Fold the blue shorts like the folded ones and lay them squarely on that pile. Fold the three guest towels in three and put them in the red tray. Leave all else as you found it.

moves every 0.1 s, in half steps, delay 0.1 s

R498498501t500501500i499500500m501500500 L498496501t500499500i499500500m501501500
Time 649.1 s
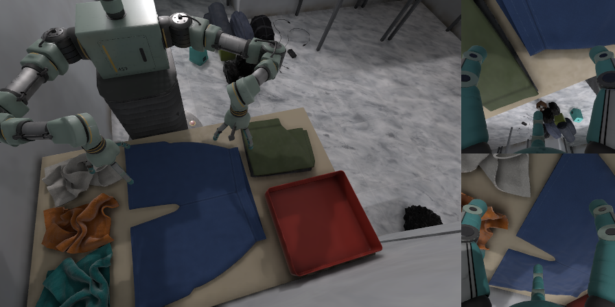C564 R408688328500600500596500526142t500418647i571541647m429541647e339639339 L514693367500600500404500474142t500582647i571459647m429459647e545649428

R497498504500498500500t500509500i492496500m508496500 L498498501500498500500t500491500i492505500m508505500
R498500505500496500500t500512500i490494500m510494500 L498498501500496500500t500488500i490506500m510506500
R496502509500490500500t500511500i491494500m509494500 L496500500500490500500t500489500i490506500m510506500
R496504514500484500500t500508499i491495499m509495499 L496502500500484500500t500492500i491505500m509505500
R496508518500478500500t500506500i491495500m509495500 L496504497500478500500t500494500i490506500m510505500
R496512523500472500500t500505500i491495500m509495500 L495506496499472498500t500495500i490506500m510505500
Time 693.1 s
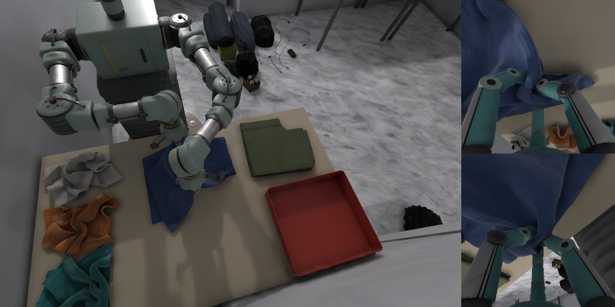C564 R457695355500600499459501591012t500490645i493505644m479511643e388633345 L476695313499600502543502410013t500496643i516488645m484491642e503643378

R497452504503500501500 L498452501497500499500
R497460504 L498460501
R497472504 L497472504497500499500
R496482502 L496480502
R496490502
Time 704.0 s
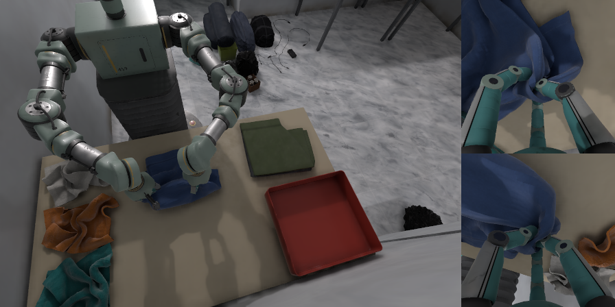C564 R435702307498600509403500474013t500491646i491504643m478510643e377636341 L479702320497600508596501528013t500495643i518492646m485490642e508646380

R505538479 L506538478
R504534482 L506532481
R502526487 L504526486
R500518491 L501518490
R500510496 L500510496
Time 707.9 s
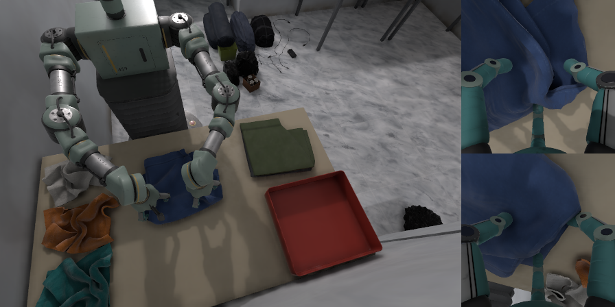C564 R436712301498600508403500474081t500452646i542524647m458524646e384644343 L481712313497600508596501528081t500548647i542476647m458476647e502652377

R473490496497500499500 L522490511
R463488495 L533486514496500497500
R452482492495500498500i500500499 L544480517
R448476492495500498500 L549474519495500498500
R447464495495504498500 L549464523495506498500
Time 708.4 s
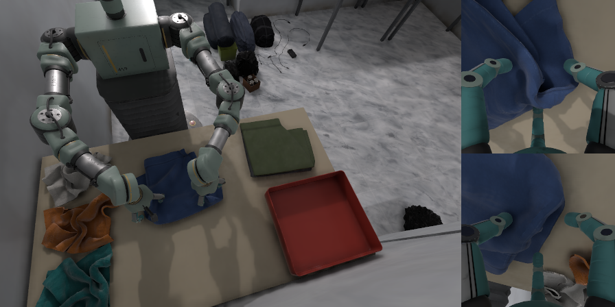C564 R431711300498600507404500474081t500452646i542525647m458524646e377642341 L487711315498600507596500528081t500548647i542476647m458475647e507651380

R448454501495510498500 L545456528495510498500
R450442509495514498500e442470493 L539444534496514497500
R451436518496516500500e437470498 L533436539496516497500
R453434526497516499500e441466500 L525432546497518499500
R455438531497516499500 L520436549496518500500
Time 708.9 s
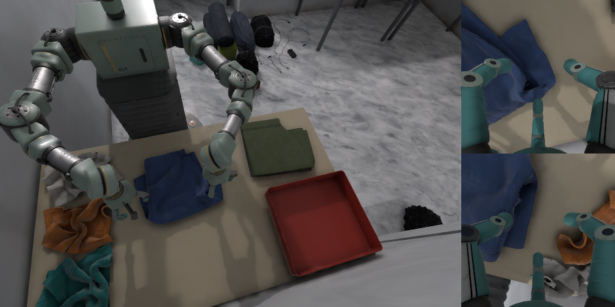C564 R420701300499600502402500481081t500452646i542524646m458524646e362635339 L497701321500600503598499521081t500548647i542476647m458475647e517645387

R462448534497518499500 L510448547496520500500
R468462538497522499500 L500462546497524499500
R472474540498528501500 L493474545500530500500
R471482543500534500500 L488482545500534500500
R471486548500538500500 L485484547500538500500
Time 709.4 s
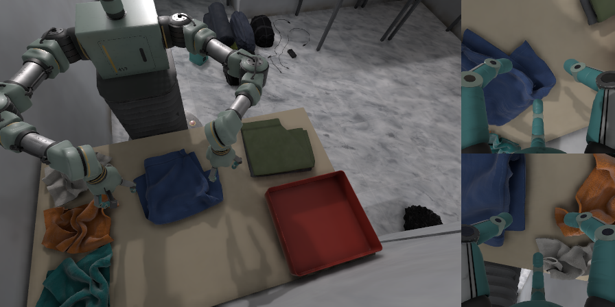C564 R412690307500600500400500496081t500452646i542524646m458524646e349628340 L499691331500600500600500503081t500548647i542476647m458475647e526638396

R472486554500540500500 L485486552500538500500
R473486558500540500500 L484486554500540500500e521500525
R472488561500540500500 L483486557500540500500
R472490565500540500500 L482488560500540500500
R471490568500540500500 L482490562502538499500
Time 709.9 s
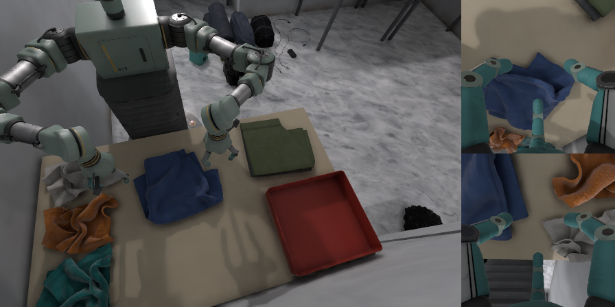C564 R406688319500600499404500526081t500452646i542524646m458524646e339627341 L496688342500600499596499473081t500548647i542476647m458475647e531637403

R471490573502540499500 L481490565503538501500
R472492574502538499500 L480492568503538501500
R472494579502538499500 L479494571500538500500
R472496579500538500500 L479494571500538500500
R477496571500534500500 L480494563500534500500
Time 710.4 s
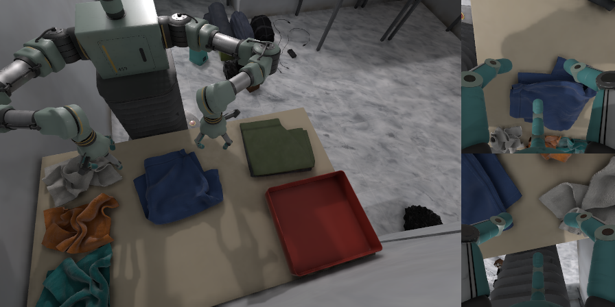C564 R400686335500600499416500554081t500452646i542524646m458524646e330628343 L492686356501600500584500446081t500548647i542476647m458475647e536636411

R481496561501528502500 L484496554501528502500
R485498544503518501500 L489498538501518502500
R489498531503512501500 L492498527500512500500
R495498516
hold
